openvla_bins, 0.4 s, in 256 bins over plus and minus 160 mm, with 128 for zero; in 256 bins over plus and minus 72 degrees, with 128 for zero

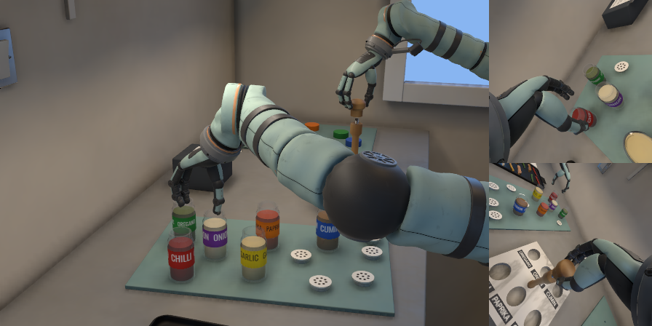R 253 -134 1283, 0 94 35, -94 12 -31, 30, tips 13 18 104, 20 61 105, 5 61 105. L -74 67 955, 1 94 35, 84 18 -51, 55, tips 12 -5 104, 20 -73 106, 5 -73 105. Base. Camera 530, -1 -94 -35

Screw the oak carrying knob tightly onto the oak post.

129 128 129 128 128 128 49 128 128 128 128 128 128 128 128 128 128 128 128 128 128 128 174 128 128 128 128 128 128 128 128 128 128 128 128
